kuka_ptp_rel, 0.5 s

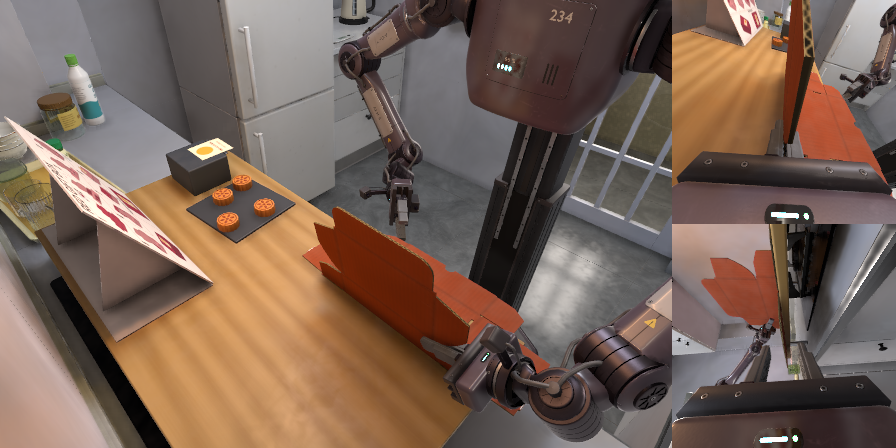R joints 2 58 -89 103 56 26 -52, 312 -112 86, 75 66 0, 0 0 -100, 38. L joints 81 41 -126 65 7 62 -106, 554 132 141, -9 -91 -41, -98 1 18, 2. Torso joints 863. Camera 938 313 711, -54 -55 -64, -71 70 -1

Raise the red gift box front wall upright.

R: PTP_REL {A1 0.64, A2 -0.71, A3 0.31, A4 -0.20, A5 -0.82, A6 -0.72, A7 -0.14}
L: PTP_REL {A1 -0.01, A2 0.03, A3 0.00, A4 -0.09, A5 0.01, A6 0.12, A7 0.00}
L: GRIP(0.0)
